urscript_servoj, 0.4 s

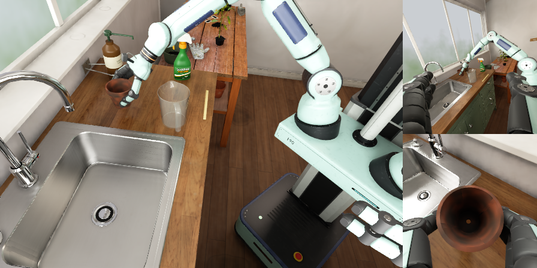R joints 48 27 6 88 20 22 23, 647 -691 1004, 66 -12 -74, -17 -99 0, 70, tips 0 -49 176, 15 43 178, -15 44 178. L joints 7 22 -5 93 23 117 -76, 545 121 1299, -10 -99 -7, -98 11 -13, 152, tips 0 92 177, 15 -91 178, -15 -91 178. Torso joints 520. Camera 910 69 1615, -47 -50 -73, -78 62 8
servoj([0.8324, 0.4678, 0.1117, 1.5419, 0.3485, 0.3771, 0.3952]) # right
rq_move(138) # right
set_thumb([0.000, -0.049, 0.176]) # right
set_index([0.015, 0.043, 0.178]) # right
set_middle([-0.015, 0.044, 0.178]) # right
servoj([0.1252, 0.3890, -0.0787, 1.6302, 0.4022, 2.0412, -1.3202]) # left
rq_move(0) # left
set_thumb([0.000, 0.092, 0.177]) # left
set_index([0.015, -0.091, 0.178]) # left
set_middle([-0.015, -0.091, 0.178]) # left
set_torso([0.520])

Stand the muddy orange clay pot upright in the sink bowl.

servoj([0.5595, 0.4568, -0.0684, 1.5436, 0.2639, 0.3489, 0.6329]) # right
rq_move(162) # right
set_thumb([0.000, -0.036, 0.175]) # right
set_index([0.015, 0.030, 0.176]) # right
set_middle([-0.015, 0.033, 0.177]) # right
